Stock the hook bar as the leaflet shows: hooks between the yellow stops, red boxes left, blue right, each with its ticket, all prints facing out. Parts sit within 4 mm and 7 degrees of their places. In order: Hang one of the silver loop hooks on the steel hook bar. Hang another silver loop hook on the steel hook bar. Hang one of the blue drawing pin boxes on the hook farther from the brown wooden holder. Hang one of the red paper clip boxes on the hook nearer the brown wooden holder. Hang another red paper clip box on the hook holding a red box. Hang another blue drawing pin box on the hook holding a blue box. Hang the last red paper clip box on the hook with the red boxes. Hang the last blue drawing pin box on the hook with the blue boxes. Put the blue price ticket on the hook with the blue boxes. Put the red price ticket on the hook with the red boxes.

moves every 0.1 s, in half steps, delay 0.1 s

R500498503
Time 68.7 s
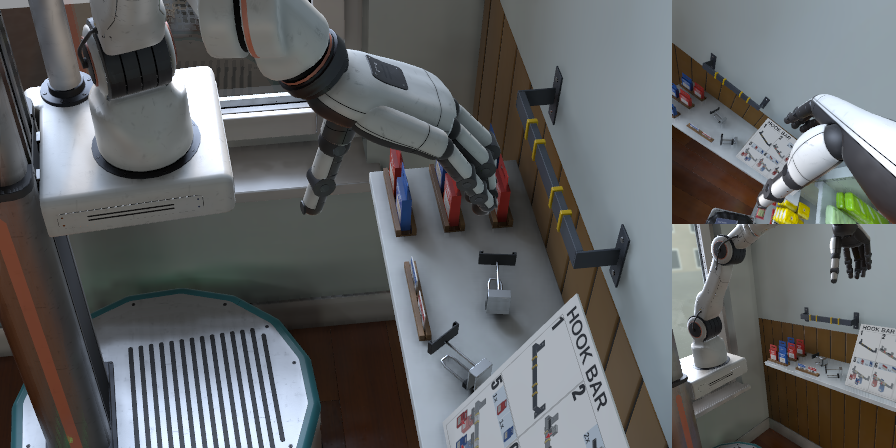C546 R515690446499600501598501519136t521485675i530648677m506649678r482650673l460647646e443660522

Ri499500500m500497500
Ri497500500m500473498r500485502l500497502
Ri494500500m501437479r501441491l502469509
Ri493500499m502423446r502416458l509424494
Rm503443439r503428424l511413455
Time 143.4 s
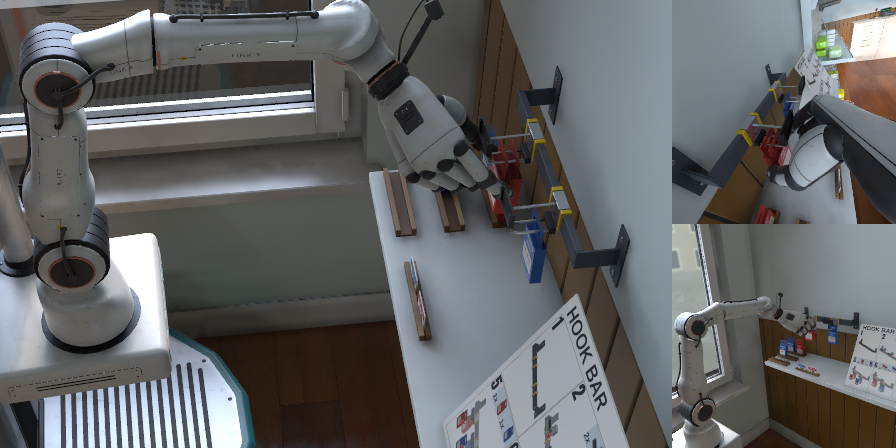C546 R558768534571570506511498401039t522525677i521608678m509562594r486557584l469558576e403727544

R482498498m500499508r500500503l500501504
R459498494r500500503l500500502
R437498497m499500503r500500503l500500502
R423502505r500500503
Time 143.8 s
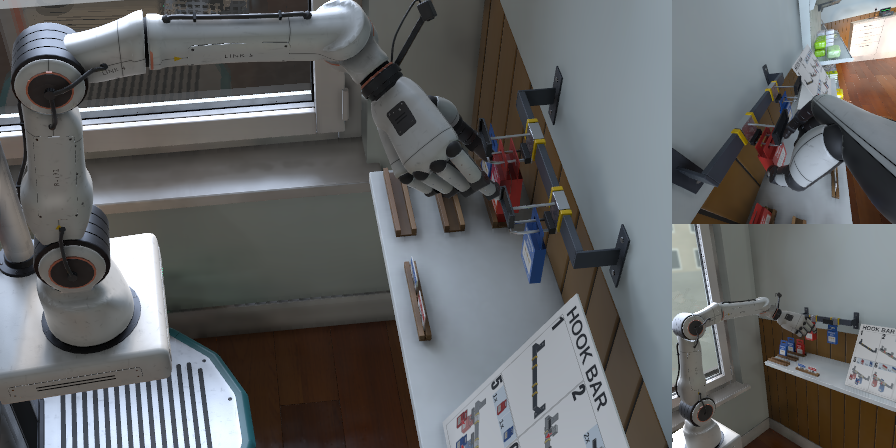C546 R553768534571570506511498401039t522525677i521608678m509562604r486557590l469558581e399727543

R434518531501500502500m500500501r500500503l501499502
R457538564
R475550586
R482552593r500500501l500499501
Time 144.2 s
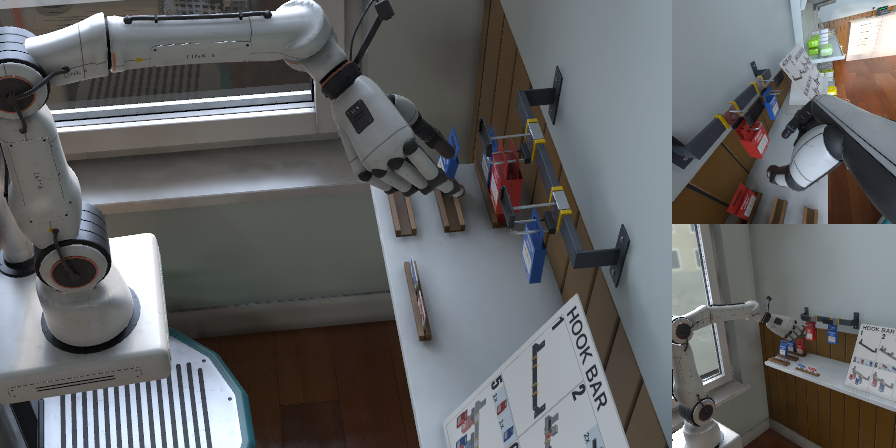C546 R540772541572569506511498401039t522525677i522608678m509562606r486557593l470556584e387726541

R485552594502498503500
R485552594
R484550589l501500500
R487546582
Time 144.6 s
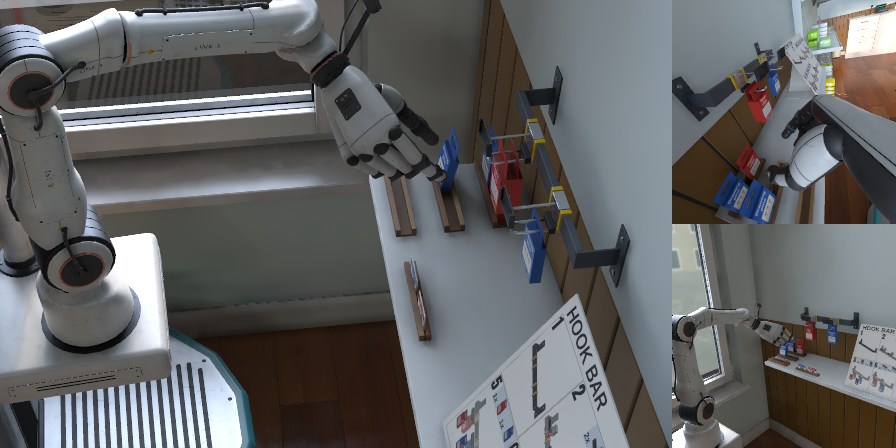C546 R536783561571570506511498401039t522525677i522608678m509562606r486557594l469555585e392726542

R489538568
R491530553
R495518531
R498506511501498502500
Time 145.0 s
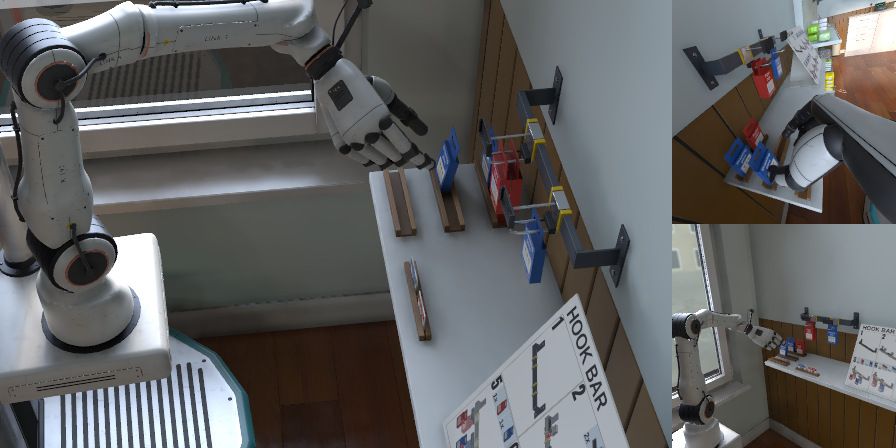C546 R533792576571570506511498401039t522525677i522608678m509562606r486557594l470555585e398727547

hold
R500498497501498502500
hold
R499498498
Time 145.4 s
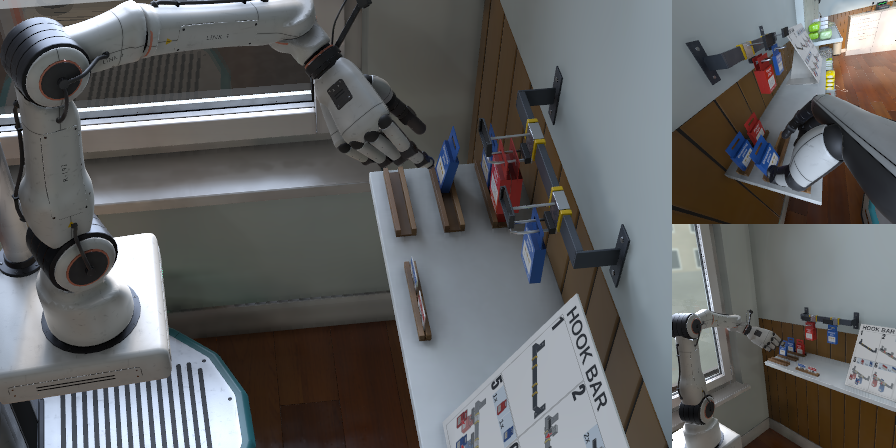C546 R533793577571571507511499401039t522525677i522608678m509562606r486557594l470555585e398727547

hold
hold
R510500500500500507500
R521502502499500513500
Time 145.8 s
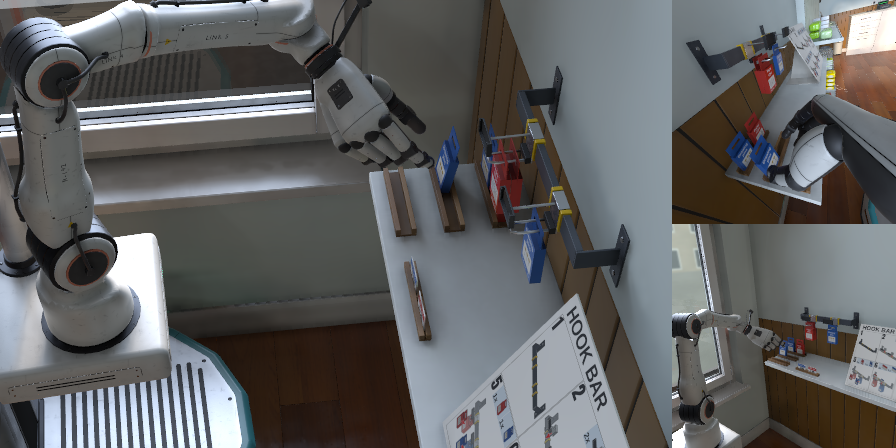C546 R533793577570571508512499401039t522525677i522608678m509562606r486557594l470555585e398727547

R527504503499500516500
R528506502498500518500
R531512503500500517500
R531520503499498513500
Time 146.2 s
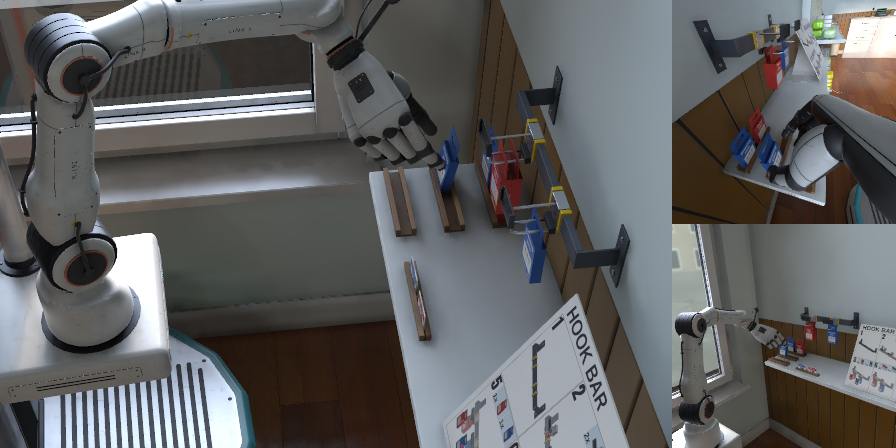C546 R539795578560580506511499401039t522525677i522608678m509562606r486557594l470555585e405728551

R527524501499498506500
R519522499
R510512500
R502502499500500500500
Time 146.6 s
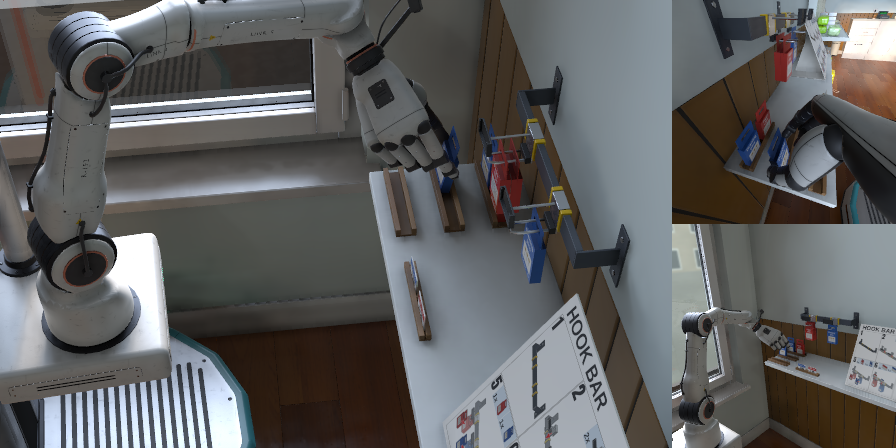C546 R544800579556583506512500401039t522525677i522608678m509562606r486557594l470555585e412730555

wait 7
R497498500
hold
hold
hold
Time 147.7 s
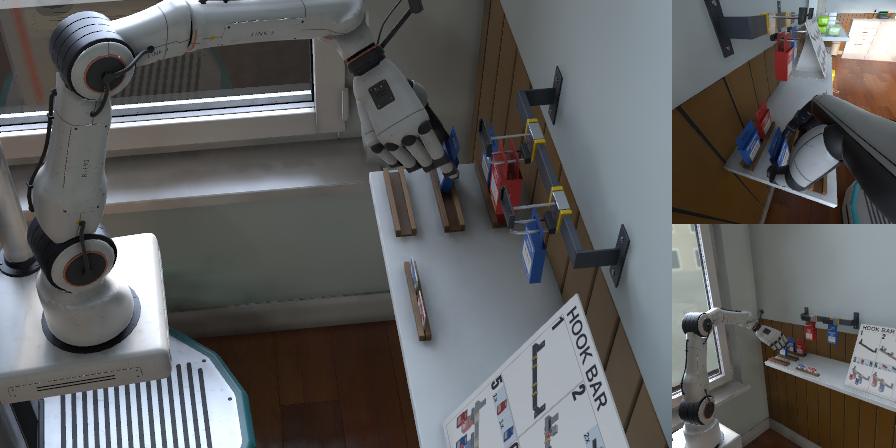C546 R544800579556583506512499401039t522525677i522608678m509562606r486557594l470555585e413730555

Rt500506500i500494500
hold
Ri500494500
Rt500505500i500494500
Rt500504499i500495499m500500499r500500499
Rt500510498i501489498m500500496r500501496l500501497
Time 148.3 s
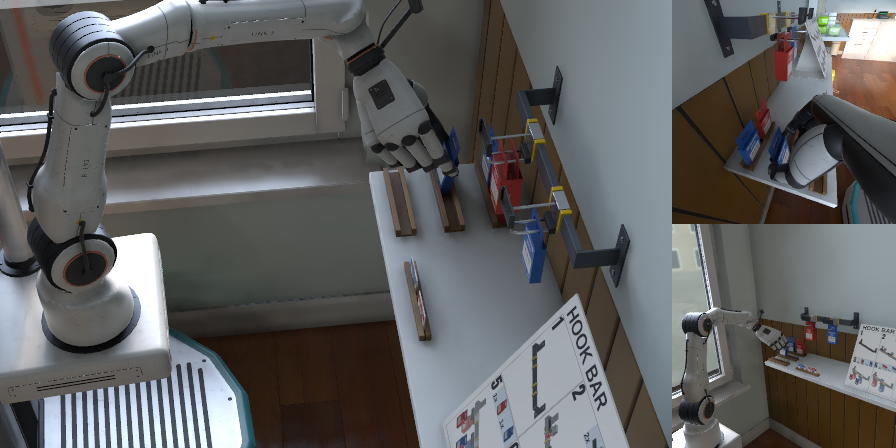C546 R544800579556583506512499401031t522530677i522603679m509562605r486557594l470555585e413730555

Rt501516497i502483496m500499495r500500496l501500496
Rt501518496i502483496m500500495r500500496l501501496
R499486498t501518496i502482496m500500495r500500496l501501496
R499466498m500500495r500500496
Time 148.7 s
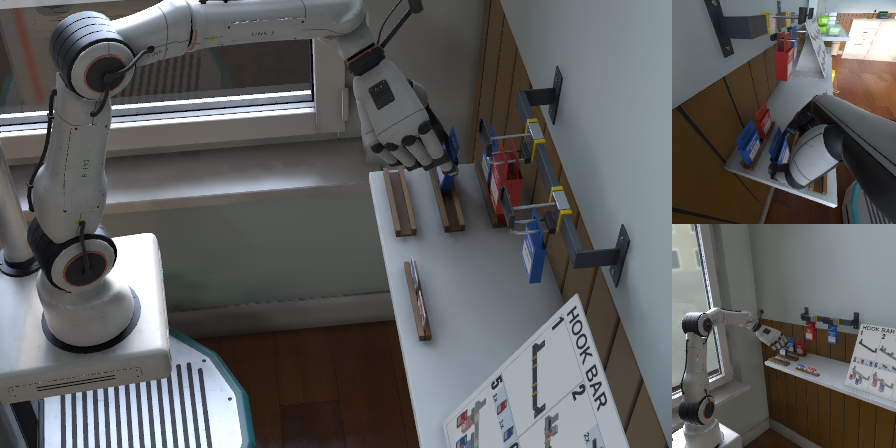C546 R544800579556583506512499401029t522531676i522601678m509561600r486557589l470556580e413730555

R493442497t501518497m500500496r500501496l500501497
R486426498m500500496r500501496l500501497
R481412494m500500496r500501496l500501497
R476406487
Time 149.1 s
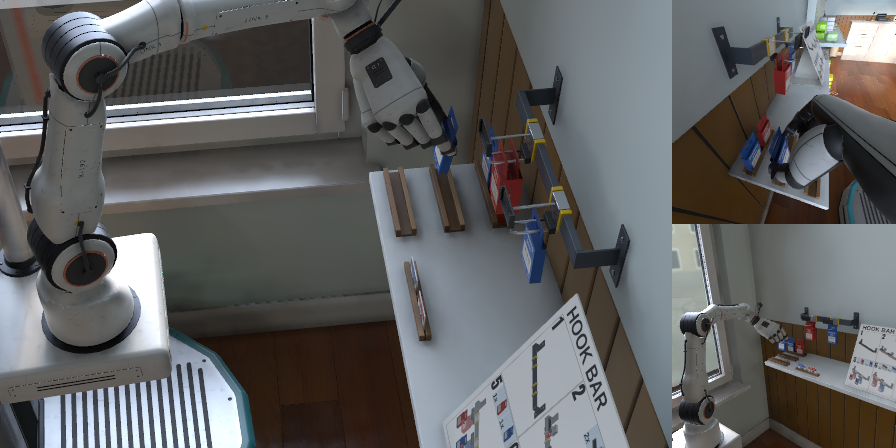C546 R542787579556583506512499401029t521531676i522601678m509562594r486558584l470558576e410729553

R479416466500500497500m500501496r499501497l500501497
R487436436501500494500
R497460412500500493500
R502480398501500492500m500502499r500502498
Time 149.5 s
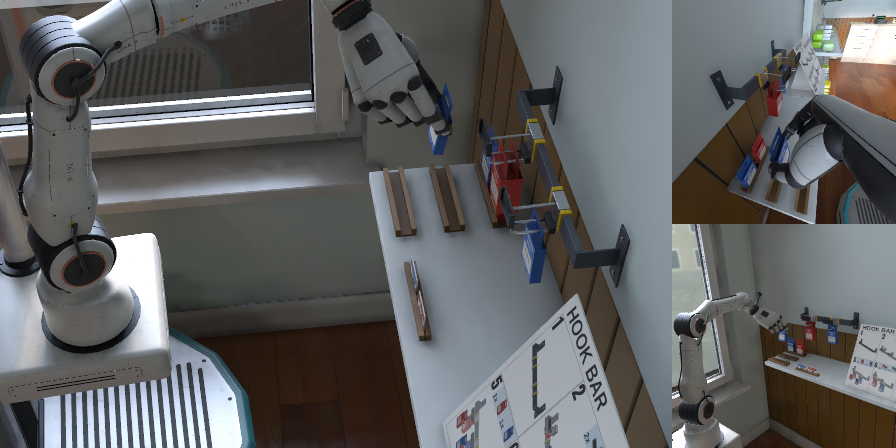C546 R539771569558581507512500401030t521531676i522601678m509563590r486558581l469559573e404728549

R507492398501502492500
R508494397499502491500
R507494395499502491500
R507496395499502491500
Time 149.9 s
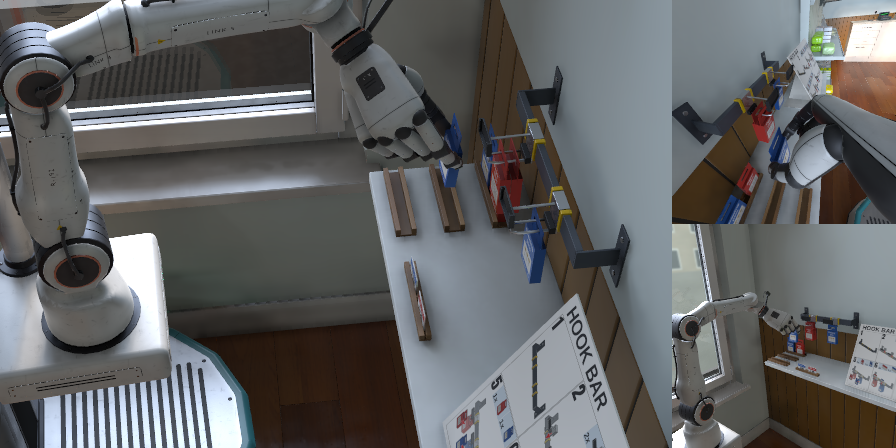C546 R541769547563578508513500401030t521531676i522601678m509564589r486560580l469559573e395726543

R508496397499502491500
R509494394500502490500
R507494395500502490500
R508494397499502491500
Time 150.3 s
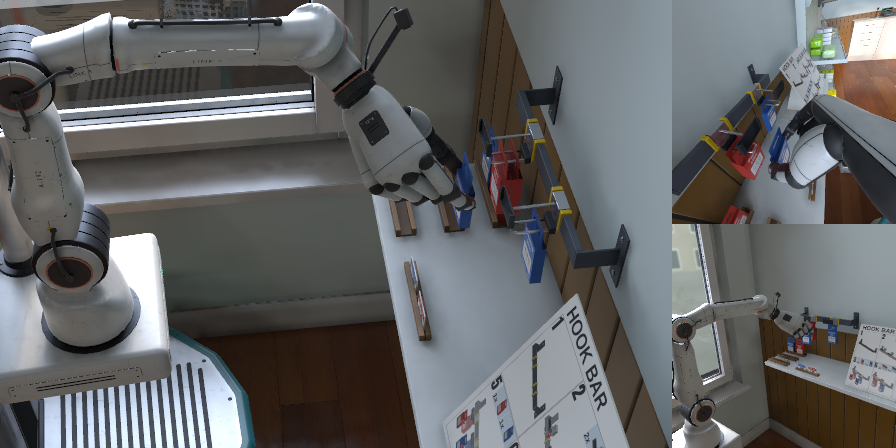C546 R544768524567573509513500401030t521531676i522601678m509564589r486560580l469559573e390726542

R513496403498502494500
R519498409499502496500
R522498426
R521500446
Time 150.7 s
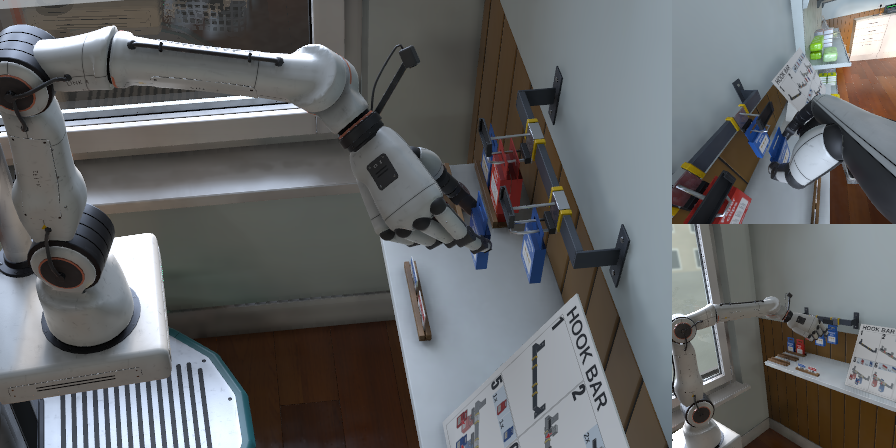C546 R548767504570571509513500401030t521531676i522601678m509564589r486560580l469559573e392726542

R515500465
R507500485
hold
R498498501499502498500
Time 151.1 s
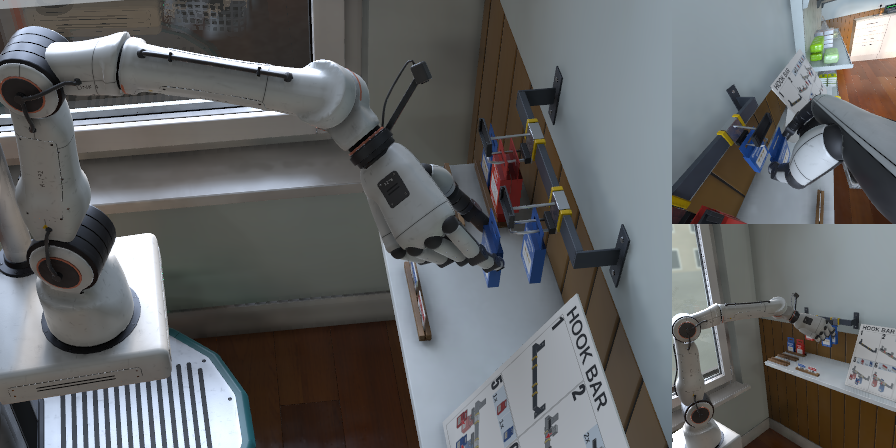C546 R551767497570571509512500401030t521531676i522601678m509564589r486560580l469559573e396727541

hold
hold
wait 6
R498500501
hold
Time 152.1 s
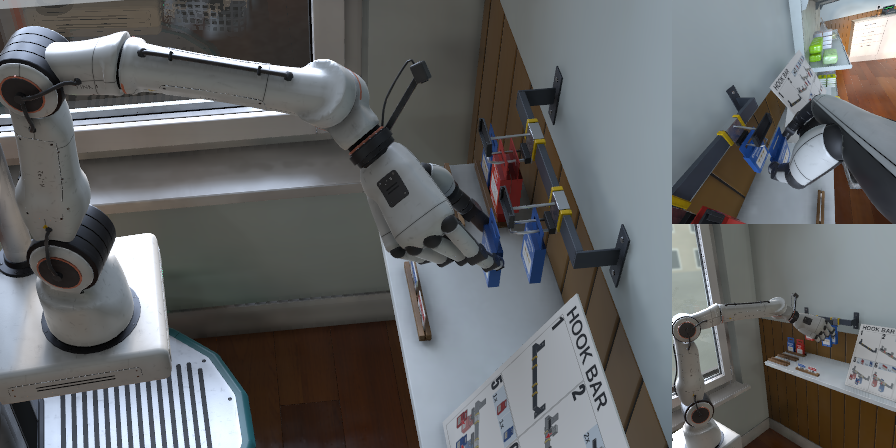C546 R551767497570570508512500401030t521531676i522601678m509564589r486560580l469559573e396727541

hold
Rt503518496r499501499
R500498500
R501498502
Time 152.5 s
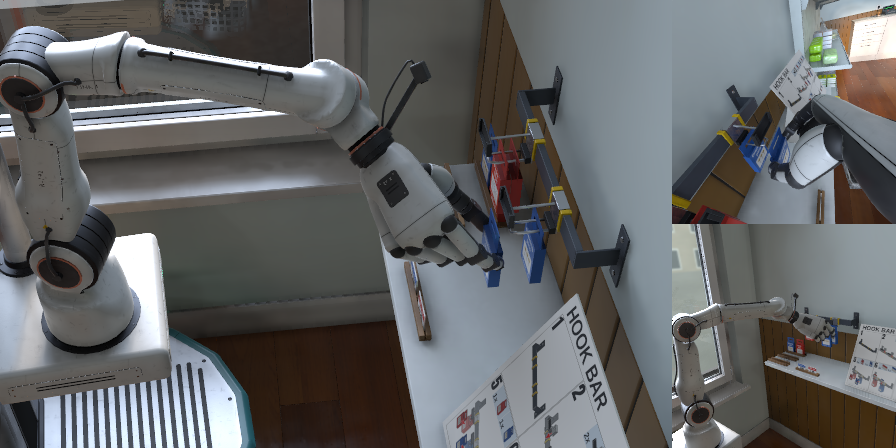C546 R551767498570570508512500401030t522531676i522601678m509564589r486560580l469559573e396726541

R512500504
R521500505501500502500
R525502504
R522498504
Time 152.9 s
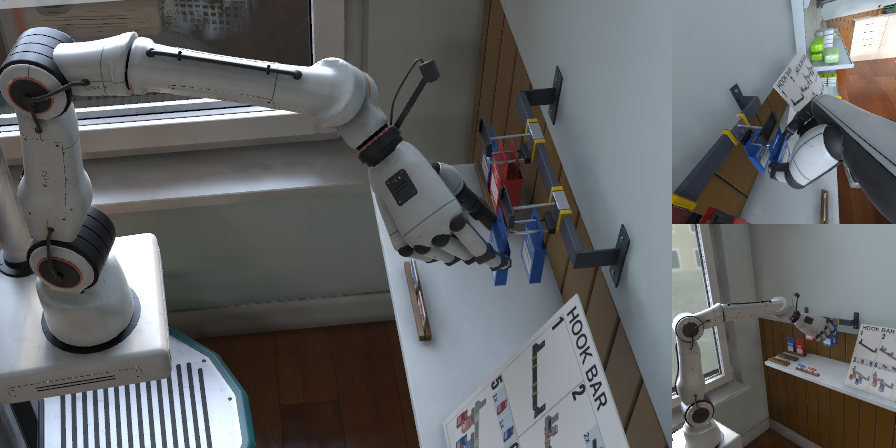C546 R554767498570571508512500401030t523531676i522601678m509564589r485561579l469559573e398727541

R521500502t500518497
R523500501
R524502503
R521502502
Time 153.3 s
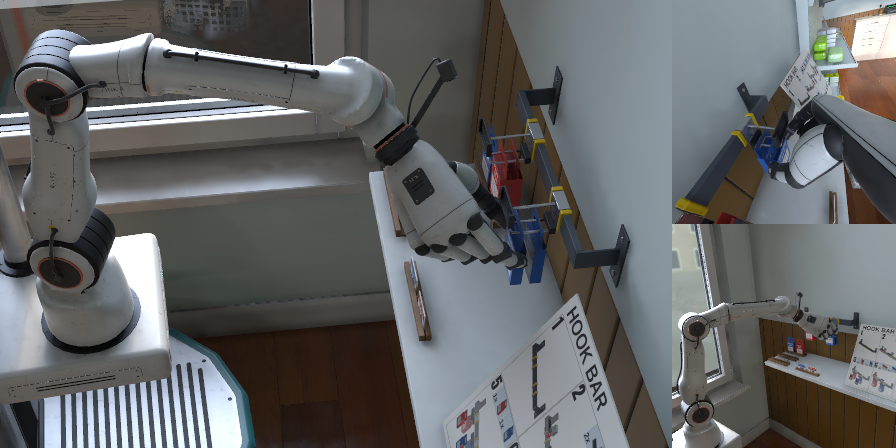C546 R559768499570571508512500401030t522531677i522601678m509564589r485561579l469559573e404727540

R513500501
hold
hold
hold
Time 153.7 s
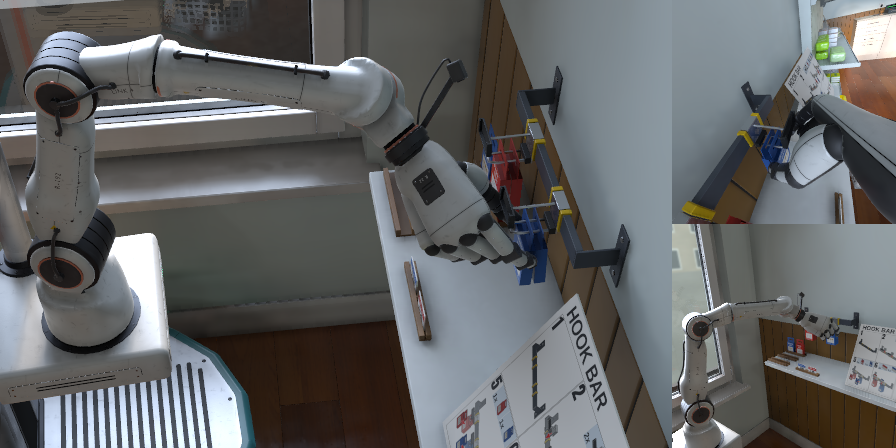C546 R562768499570571508512500401030t522531677i522601678m509564589r485561579l469559573e407728540

hold
Rt501514498i501487498
Rt500505499i500496499
Rt500499500i500501500
Rt500498500
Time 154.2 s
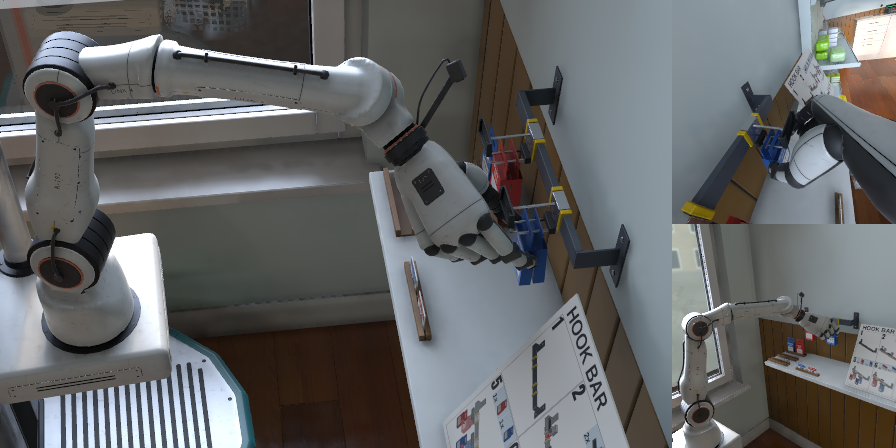C546 R562768499570571508512500401031t522531677i521602678m509564589r485561579l469559573e407728540

Rt500498500i500501500
Rt500498500i500502500
Rt500495500i500505500m500499502r500499502l500499502
Rt500496500m500499508r501496504l501498505
Rm500499508r500497509l500498504
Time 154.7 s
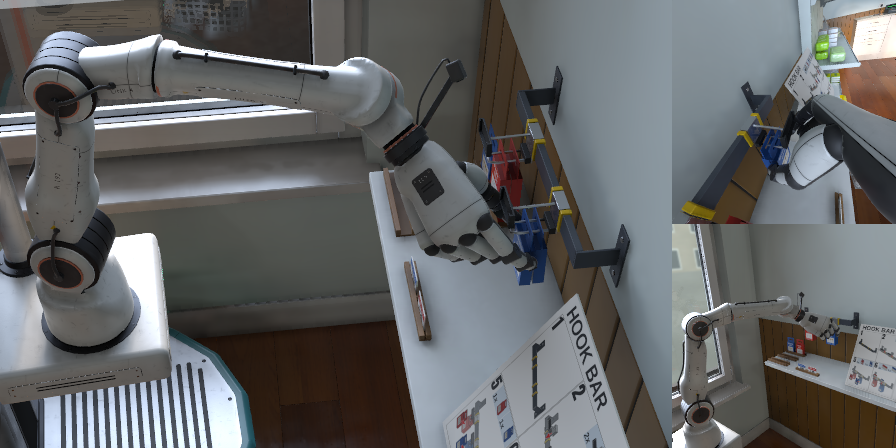C546 R562768499570571508512500401036t522527677i521605678m509564589r485560580l469559573e407728540

Rm500500509r500499506l501498508
R496500501m500499508r500500504
R477498499m500499507r500500503l501499506
R455498495r500500503
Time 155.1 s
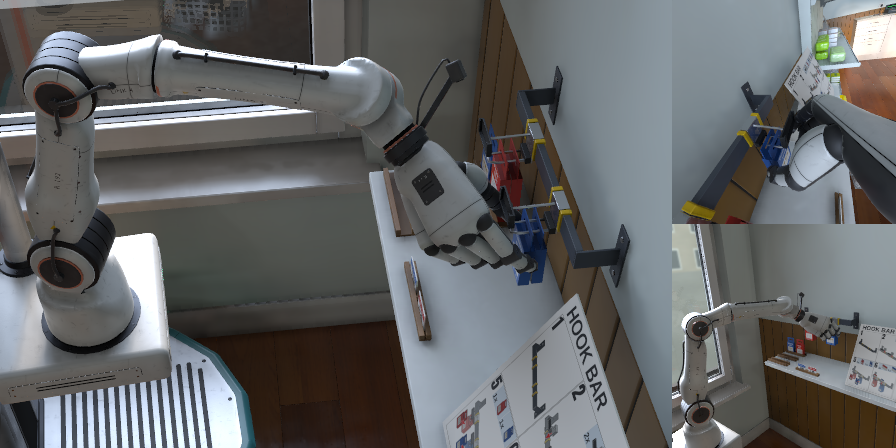C546 R562768499570571508512500401040t522524677i521608678m509563601r486558588l469556581e407728540

R433498495r500500503
R425506504m500500501r500500503
R438526533500500503500r500500503l501500501
R463546562t500501500
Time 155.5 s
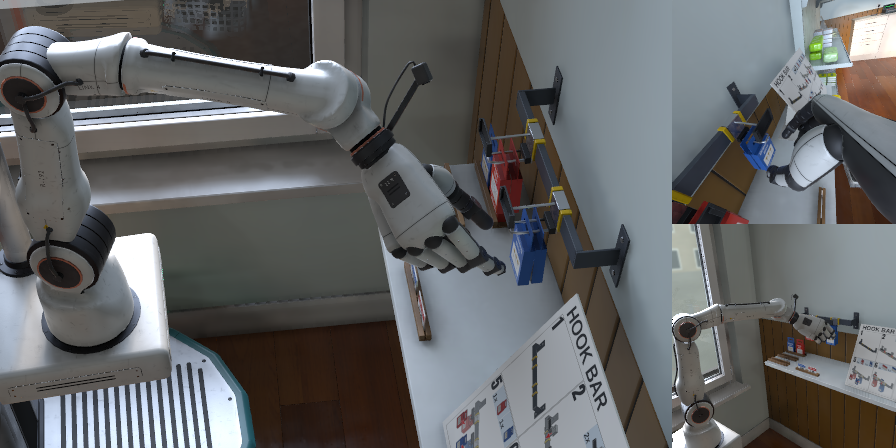C546 R549769499570570508512500401040t522524677i521608678m509562605r486557592l470556584e394726542

R480558580499500506500
R488560584499500506500
R496558588499498506500
R502550591501498504500
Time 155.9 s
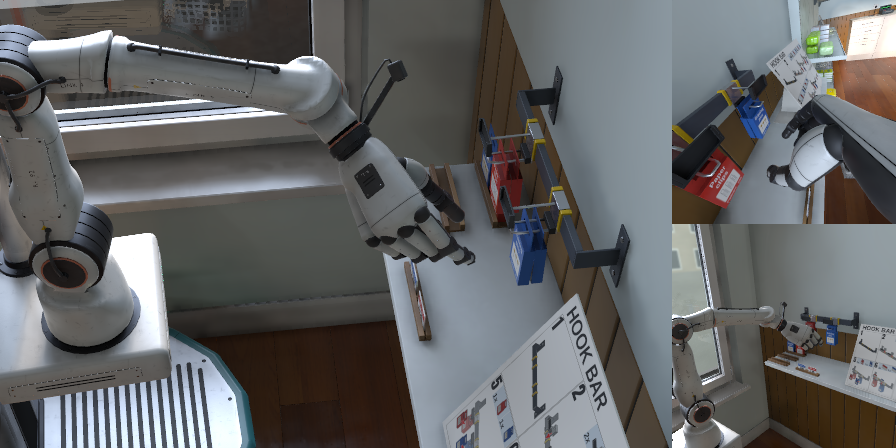C546 R542780515569572507511499401039t522525677i521608678m509562605r486557593l470556585e388726542

R512542594502498506500
R521532597
R533522599501498504500
R539514597501498504500
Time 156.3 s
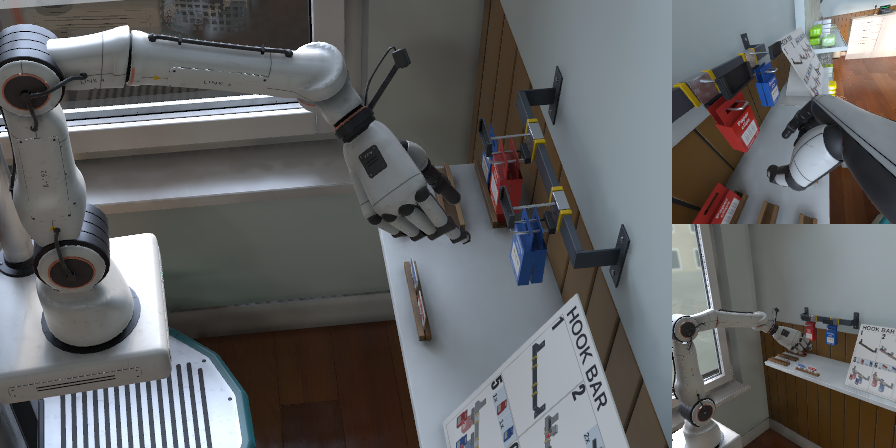C546 R544789535567574507511499401039t522525677i521608678m509562605r486557593l470556585e394726543

R541510591501498504500
R536506580
R529504563501498502500
R522502546501498502500
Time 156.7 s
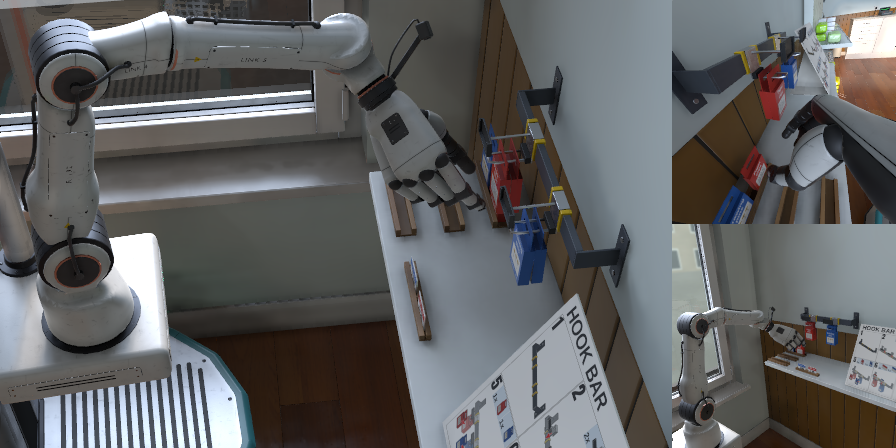C546 R552792554565576506511499401039t522525677i521608678m509562605r486557593l470556585e407728548

R510500522
R502498506
hold
hold
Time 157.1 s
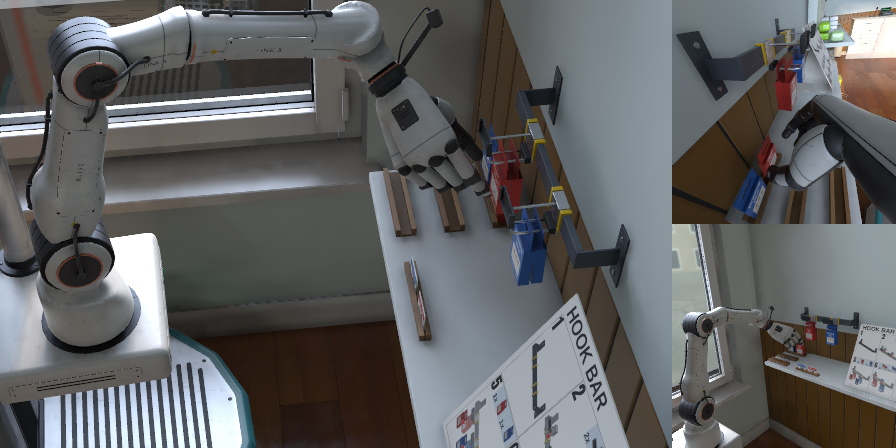C546 R555793561564577507512499401039t522525677i521608678m509562605r486557593l470556585e412729550

hold
hold
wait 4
R498498497
hold
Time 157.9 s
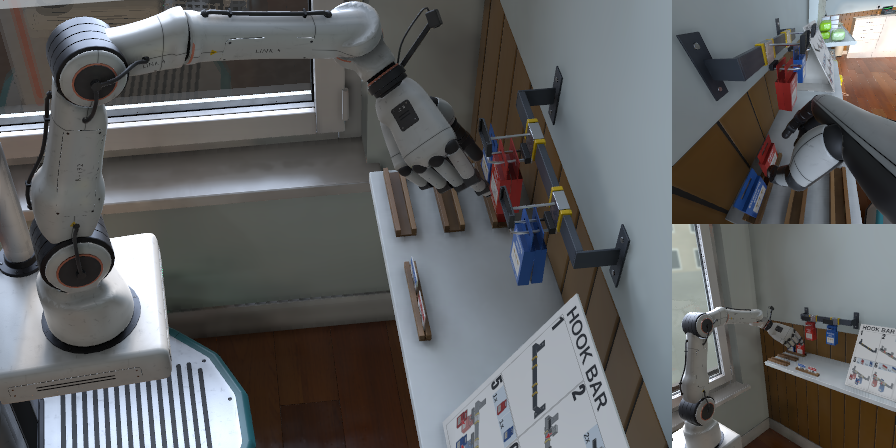C546 R555793561564576507512499401039t522525677i521608678m509562605r486557593l470556585e412729550

hold
hold
R510508498
R522520497501500502500
R526526499
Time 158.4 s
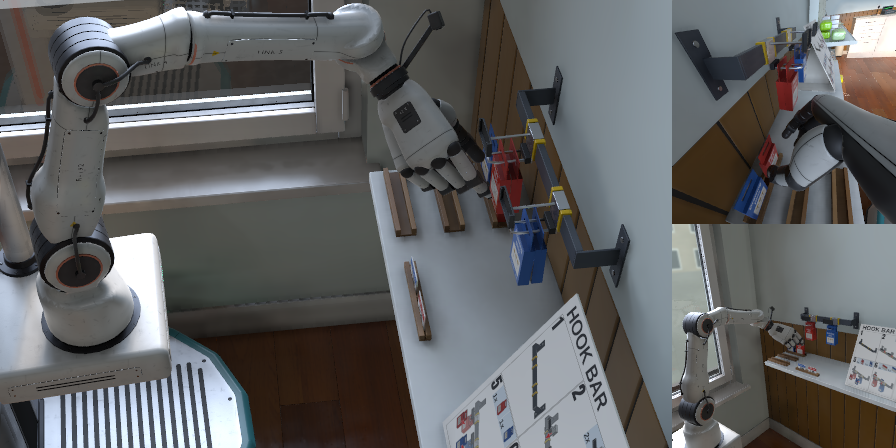C546 R557794560564577507512499401039t522525677i521608678m509562605r486557593l470556585e412729550

R523522498
R519522499
R517520500
R510510500
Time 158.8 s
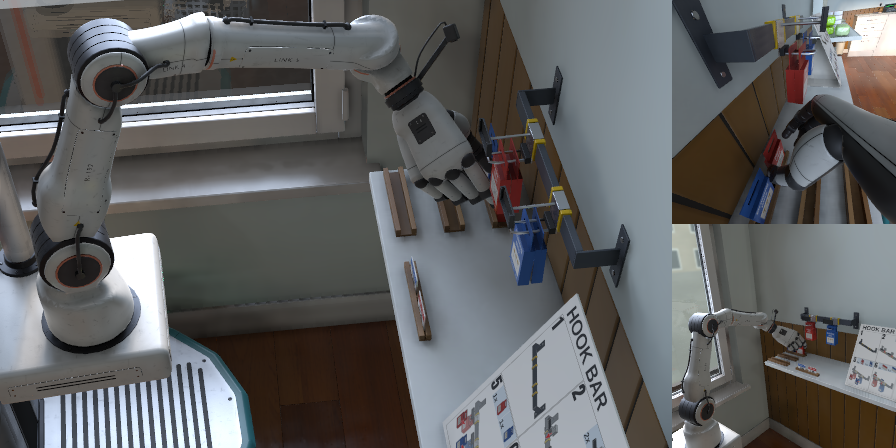C546 R562800560563577507512500401039t522525677i521608678m509562605r486557593l470556585e418731552

hold
hold
hold
hold
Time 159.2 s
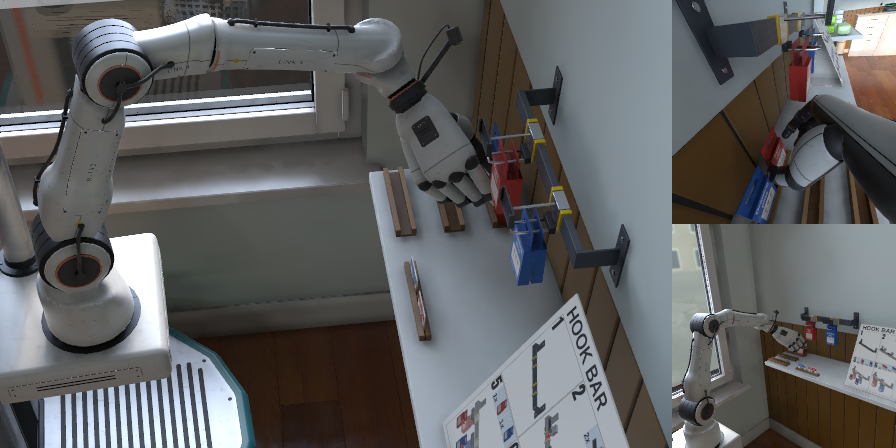C546 R563801560563577507512500401039t522525677i521608678m509562605r486557593l470556585e420732553

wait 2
R500498500500500503500
R503496500500500507500
R506496501499498508500
R504496499499498508500
R504496499499500508500
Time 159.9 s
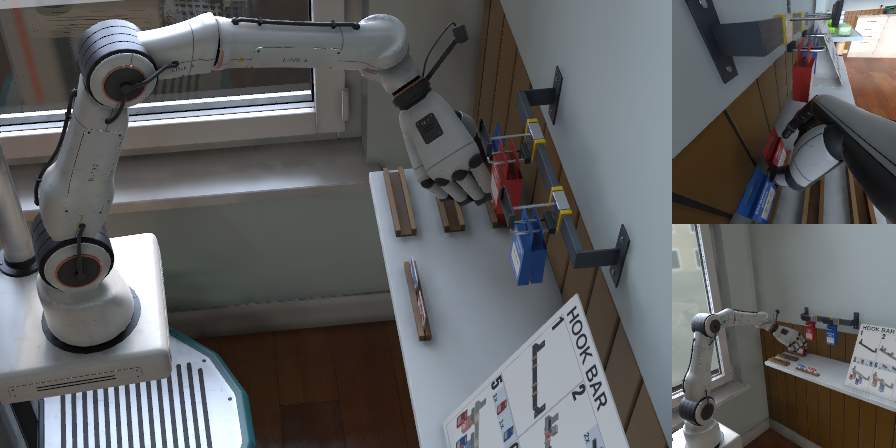C546 R564800561560580507513500401039t522525677i521608678m509562605r486557593l470556585e422732553

R506494501500500507500
R506494501500500507500
R503496500499500508500
hold
